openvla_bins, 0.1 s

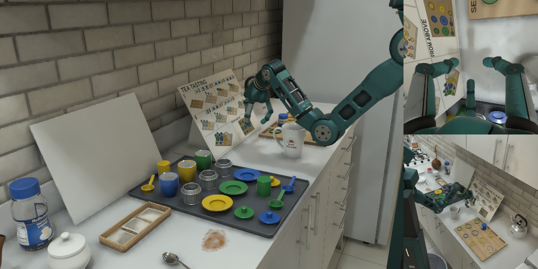R 201 -58 1391, -5 84 54, 43 51 -74, 54, tips 0 -35 153, 31 18 153, -30 17 152. Base. Camera 539, -5 -94 -34

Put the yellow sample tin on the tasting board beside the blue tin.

114 132 115 128 118 128 93 128 128 128 128 128 128 128 128 128 128 128 128
